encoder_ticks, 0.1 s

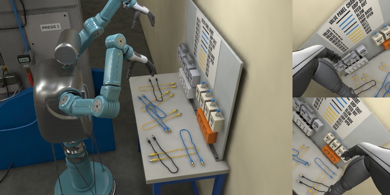R joints 133 54 -64 96 92 -115 43, 411 -302 509, 0 0 -100, 100 0 0, 96, tips 15 -12 123, 21 106 124, 4 106 125. L joints 141 -11 -39 15 42 -108 21, 529 69 591, 0 0 -100, -100 0 0, 96, tips 15 12 123, 21 -106 124, 4 -106 125. Torso joints 319. Base. Camera 151 -1410 1245, 20 77 -61, 96 -27 -2
3557,2658,1320,3143,3098,738,2537,96,15,-12,123,21,106,124,4,106,125,3649,1920,1607,2216,2529,818,2289,96,15,12,123,21,-106,124,4,-106,125,319,0,0,2048

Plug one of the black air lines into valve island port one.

3557,2658,1320,3143,3098,738,2537,96,15,-12,123,21,106,124,4,106,125,3649,1920,1607,2216,2529,818,2289,96,15,12,123,21,-106,124,4,-104,125,319,0,0,2048
